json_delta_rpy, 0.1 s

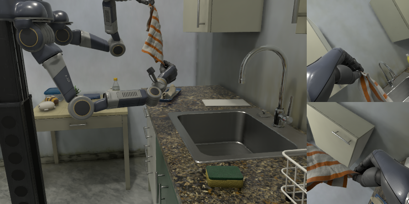R 592 31 1177, -10 94 32, 95 0 30, 0, tips 14 41 125, 21 51 126, 3 49 125, -13 47 122, -28 49 109. L 531 50 1453, 61 -37 -70, -66 24 -71, 0, tips 13 -47 123, 22 -54 127, 3 -47 125, -13 -47 122, -28 -49 109. Base. Camera 380 -1194 1334, 12 95 -27, 99 -13 -1

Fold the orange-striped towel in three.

{}
